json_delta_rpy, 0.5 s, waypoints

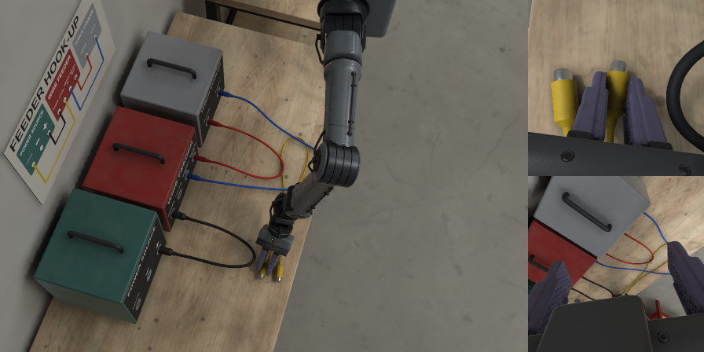R 454 59 552, 2 13 -99, -81 -57 -9, 94. L 196 696 24, 26 66 -70, 93 -36 1, 20. Base. Camera 205 1256 1913, 1 -41 -91, -100 -6 2

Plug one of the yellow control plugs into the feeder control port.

{"right": {"position": {"x": 0.0, "y": 0.3, "z": 0.2}}, "left": {"position": {"x": 4.1, "y": -11.1, "z": 76.3}, "rotation": {"roll": -0.1, "pitch": -0.3, "yaw": -4.6}, "grip": 0.00}, "base": {"forward": -0.1, "left": 0.0, "turn_left": 0.0}}
